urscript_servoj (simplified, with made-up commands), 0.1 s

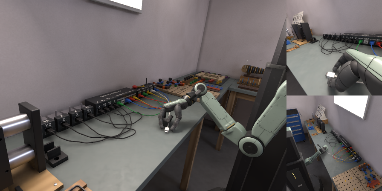R joints 95 7 120 46 -96 8, 241 -441 18, 61 22 -77, 34 -94 0, 16, tips 21 31 148, 20 81 150, 8 52 89, -13 48 80. Torso joints 468. Base. Camera 936 -133 425, -79 -53 -33, -58 81 9
servoj([1.6583, 0.1218, 2.1020, 0.8087, -1.6776, 0.1335])
rq_move(219)
set_thumb([0.021, 0.031, 0.148])
set_index([0.020, 0.081, 0.150])
set_middle([0.008, 0.052, 0.089])
set_ring([-0.013, 0.048, 0.080])
set_torso([0.468])
set_base([0.000, 0.000, 0.0000])

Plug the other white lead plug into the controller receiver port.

servoj([1.6569, 0.1177, 2.0999, 0.8055, -1.6733, 0.1301])
rq_move(221)
set_thumb([0.020, 0.032, 0.148])
set_index([0.020, 0.079, 0.150])
set_base([0.000, 0.000, -0.0003])
